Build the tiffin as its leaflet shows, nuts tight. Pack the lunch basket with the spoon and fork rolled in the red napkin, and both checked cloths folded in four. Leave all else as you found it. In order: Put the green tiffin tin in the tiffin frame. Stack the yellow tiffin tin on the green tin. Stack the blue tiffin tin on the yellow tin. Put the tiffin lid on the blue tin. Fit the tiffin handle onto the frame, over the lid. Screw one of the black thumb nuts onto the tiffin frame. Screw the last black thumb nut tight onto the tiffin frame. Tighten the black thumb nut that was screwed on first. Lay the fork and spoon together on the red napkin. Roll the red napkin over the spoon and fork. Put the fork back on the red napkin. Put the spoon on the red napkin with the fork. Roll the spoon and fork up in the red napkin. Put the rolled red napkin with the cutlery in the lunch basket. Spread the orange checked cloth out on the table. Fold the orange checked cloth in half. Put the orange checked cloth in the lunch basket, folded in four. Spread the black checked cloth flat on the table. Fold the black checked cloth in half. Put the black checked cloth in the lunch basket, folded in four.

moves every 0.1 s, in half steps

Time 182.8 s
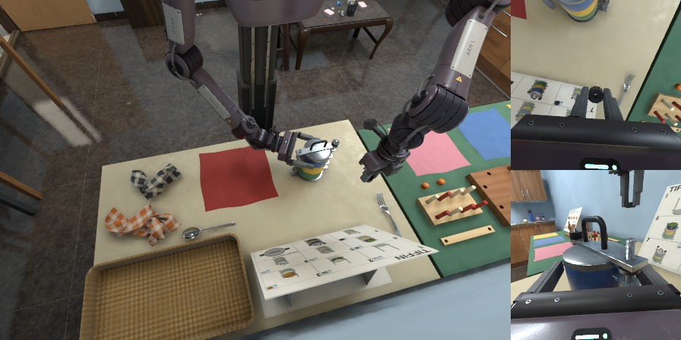C560 R557685368595500469469500405109e445623414 L585663332500600500592500540023e622570391

L478490518500468500500e500490496
L479488517500468500500e500480491
L479488517500468500500e497484490
L479488517500466500500e497494495
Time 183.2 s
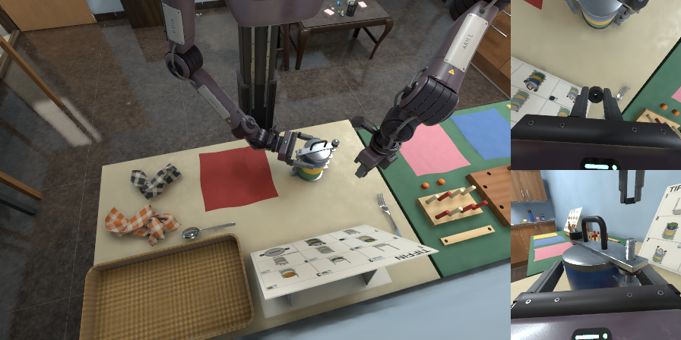C560 R557685368595500469469500405109e445623414 L580661335500600500579500561023e622567390

L479488517500466500500e496490493
L479488517500468500500e498484492
L478488518500468500500e499484494
L478490518500468500500e496486491
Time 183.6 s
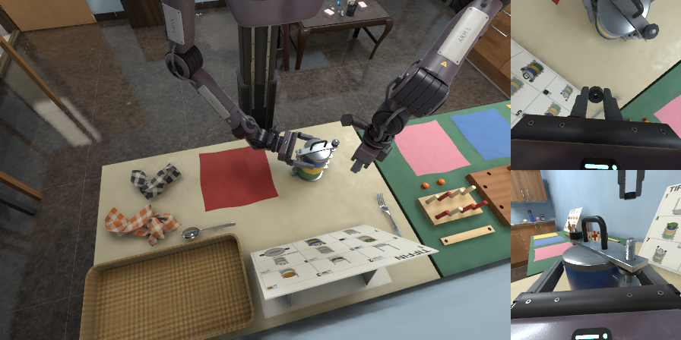C560 R557685368595500469469500405109e445623414 L576659339500600500561500579023e622564389

L478492518500468500500e494494492
L475496517500468500500e496502496
L473498518500468500500e495500494
L473500518500468500500e489494487
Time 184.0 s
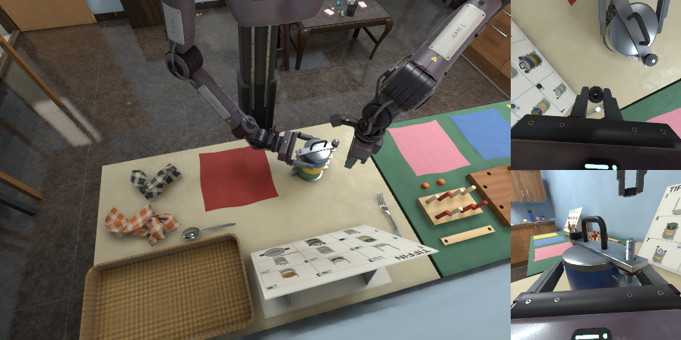C560 R557685368595500469469500405109e445623414 L571658342500600500540500592023e622563388

L473498518500468500500e490496489
L476498519500468500500e492504493
L476498519500468500500e491500491
L476498519500466500500e490494489
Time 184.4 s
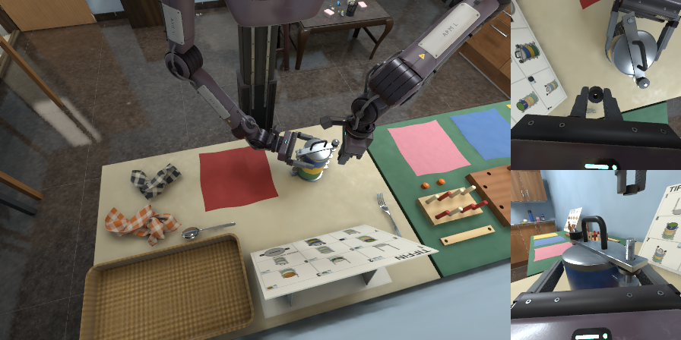C560 R557685368595500469469500405109e445623414 L566658346500600500516500599023e620563387

L473498518500466500500e491498491
L473500518500468500500e488504490
L473500518500468500500e488500488
L476498519500468500500e489492487
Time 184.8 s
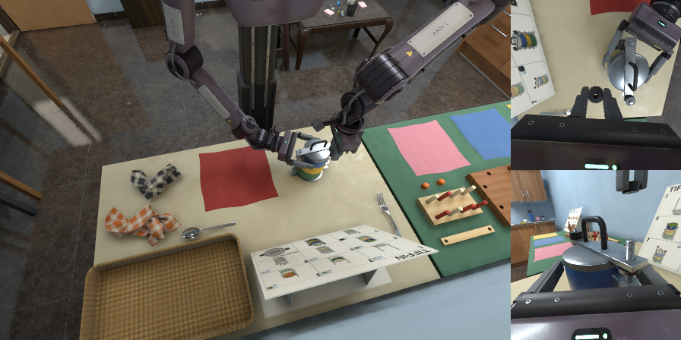C560 R557685368595500469469500405109e445623414 L560658349500600500490500599023e618563385

L476498519500468500500e488496488
L475498517500468500500e489506492
L475498517500468500500e488500490
L474500520500468500500e487492487
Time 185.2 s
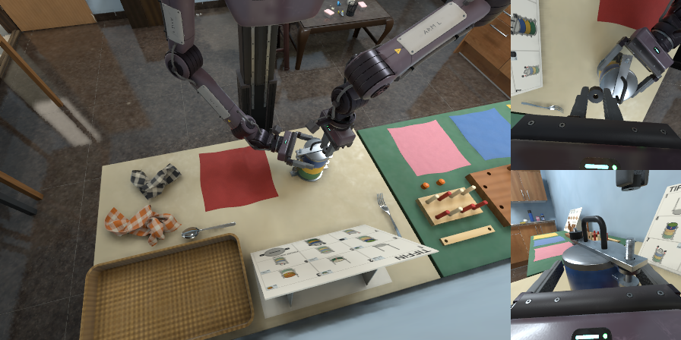C560 R557685368595500469469500405109e445623414 L555658353500600500466500594023e616562383

L473500518500468500500e485498487
L475500517500468500500e487508491
L478498515500468500500e490508494
L485500514500468500500e492498493
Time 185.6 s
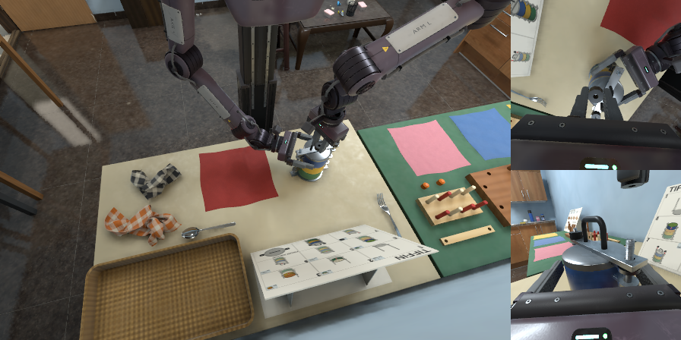C560 R557685368595500469469500405109e445623414 L550658356500600500443500582023e613563380

L487500513500468500500e488492490
L486500512500468500500e489498492
L486500512500468500500e491506495
L484500512500468500500e491508495
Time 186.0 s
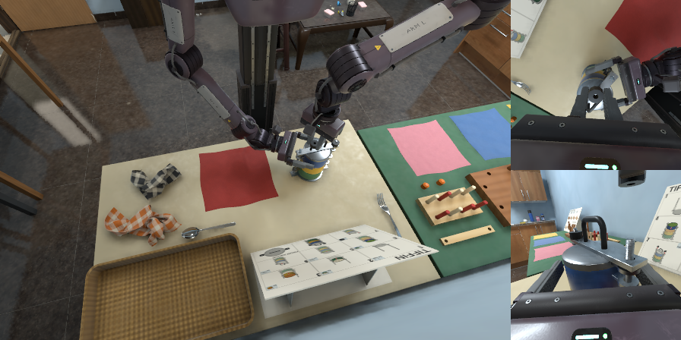C560 R556685368595500469469500405109e445623414 L547659359500600500425500566023e611562379

L484500512500468500500
L485500514500468500500e490502494
L487500513500468500500e488490490
L486500512498468501500e489494492
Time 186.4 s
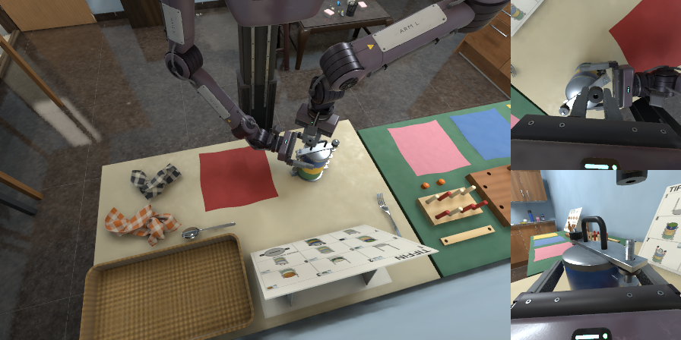C560 R556685368595500469469500405109e445623414 L543659361500600500411500545023e609562377

L484502512498468501500
L486500512500468500500
L486500512500468500500
L486506512500470500500
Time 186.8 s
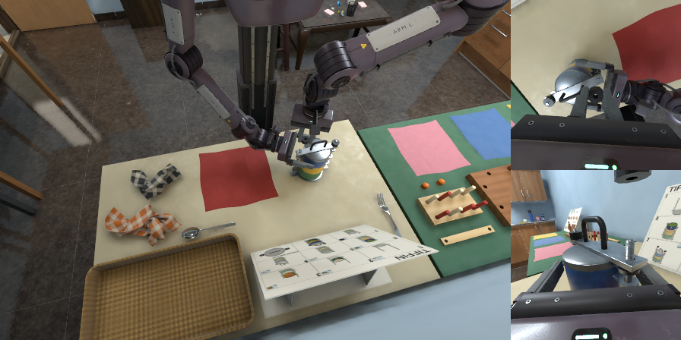C560 R556685368595500469469500405109e445623414 L540659363500600500402500521023e607564377

L491528509500482500500
L497548504
L501536502
L501512502
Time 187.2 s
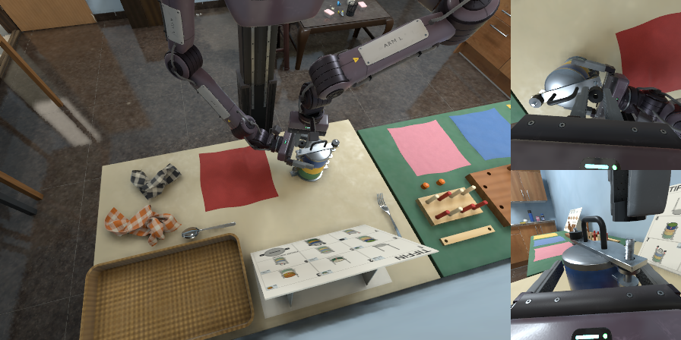C560 R556685368595500469469500405109e445623414 L539667364500600500401500514023e606569377

hold
hold
R499500503500500500482
R499502503
hold
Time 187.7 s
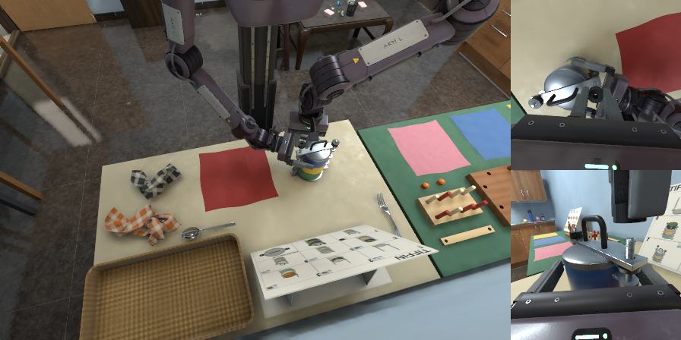C560 R556685368595500469469500405109e445623414 L539667364500600500401500514023e606569377

R499498503498498501500
hold
hold
hold
hold
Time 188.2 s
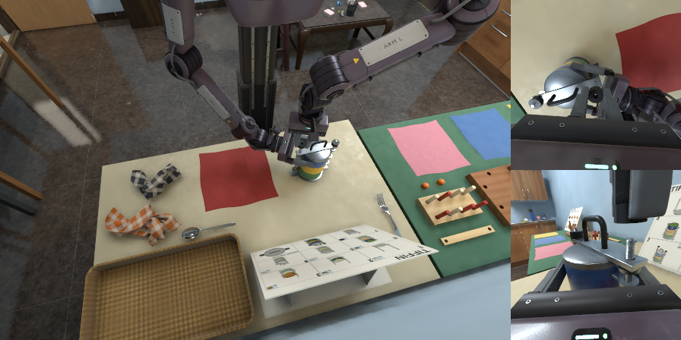C560 R556685368595500470470500405095e445623414 L539667364500600500401500514023e606569377

R499500503500500500495 L499504503
L500510500
L500512500
L500512500
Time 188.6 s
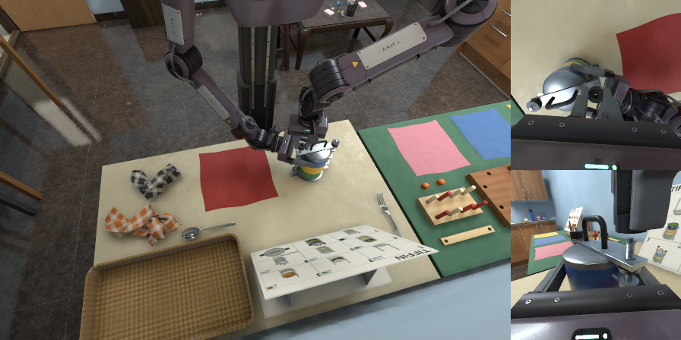C560 R556685368595500470470500405095e445623414 L539669364500600500401500514023e605570377

L501508502
L501504502
L501504502
L499504503
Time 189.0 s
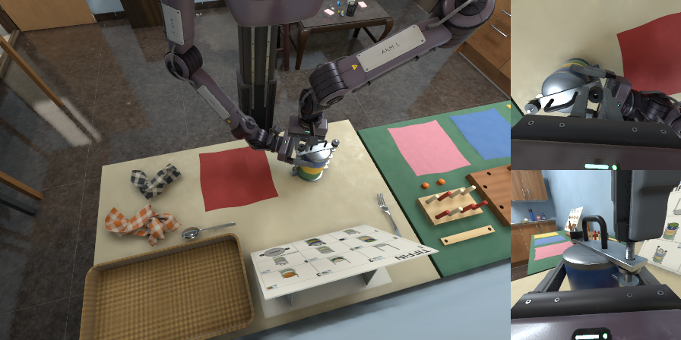C560 R556685368595500470470500405095e445623414 L539671364500600500401500514023e605571378

L499504503
hold
hold
L499500503
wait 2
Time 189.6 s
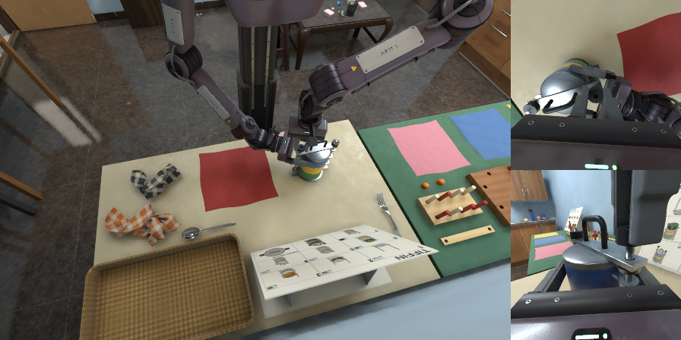C560 R556685368595500470470500405095e445623414 L539672364500600500401500514023e605572378

L499502503
L499506503e494498496
L501506502
L499506503
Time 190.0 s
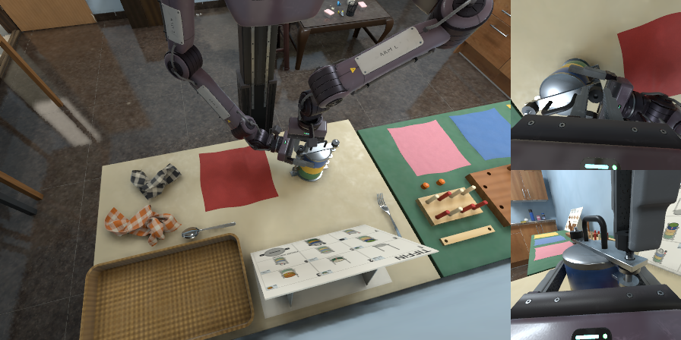C560 R556685368595500470470500405095e445623414 L539673364500600500401500514023e605572377

L499506503
L499506503
L501506502
L501506502
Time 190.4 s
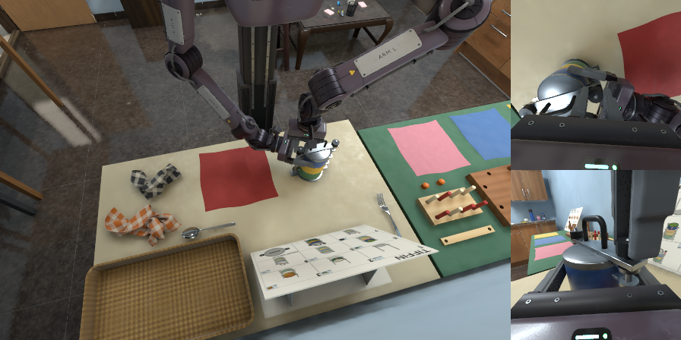C560 R556685368595500470470500405095e445623414 L539674364500600500401500514023e604572378

hold
hold
L501504502
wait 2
L499504503500538500500
L499504503500574500500
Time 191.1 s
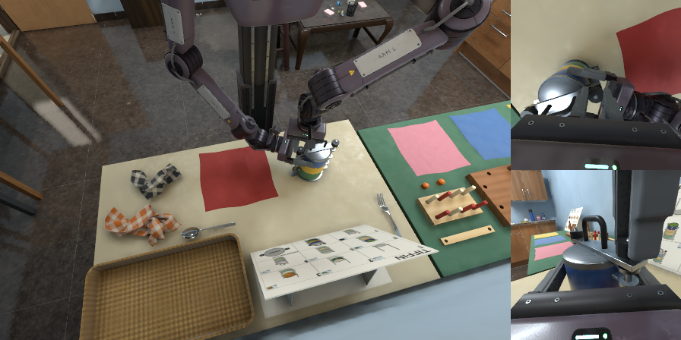C560 R556685368595500470470500405095e445623414 L539674364500600500403500525023e604572377

L499504503500588500500e485474483
L499504503499590498500
L499504503500588500500
L499504503500588500500e481474485
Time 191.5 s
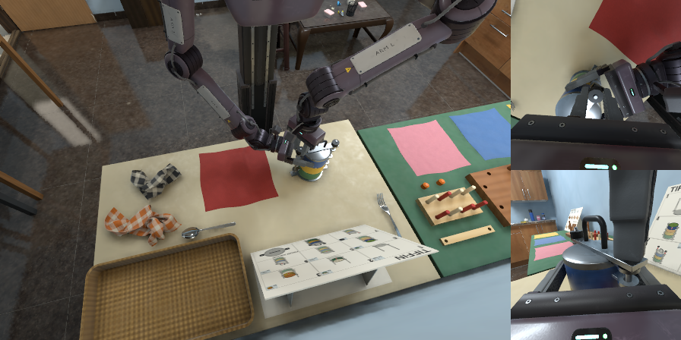C560 R556685368595500470470500405095e445623414 L539674364500600500439500579023e601566374

L499504503500590500500
L499504503500590500500
L499504503500590500500e477472485
L500504504500590500500
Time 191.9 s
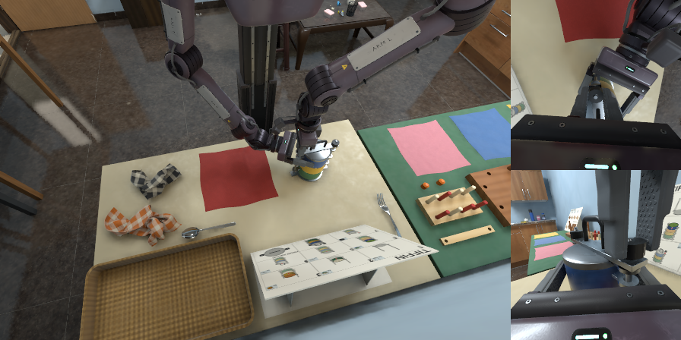C560 R556685368595500470470500405095e445623414 L539674364500600500503500600023e597560371

L500504504500588500500e488492495
L500504504500588500500e495500498
L500504504500590500500e498508501
L500504504500590500500
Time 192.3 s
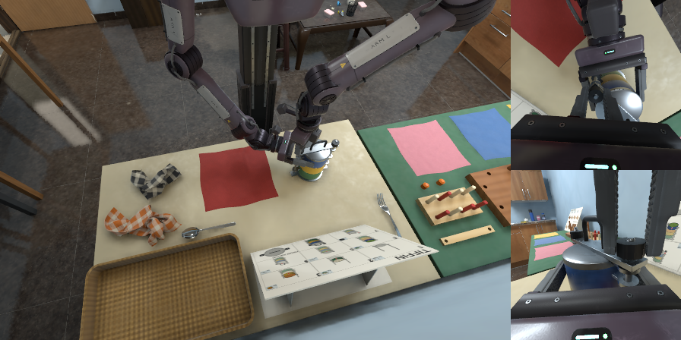C560 R556685368595500470470500405095e445623414 L539674364500600500565500576023e596558370

L500504504500588500500e500502500
L500504504500584500500e501508502
L500504504500552500500
L499504503500518500500
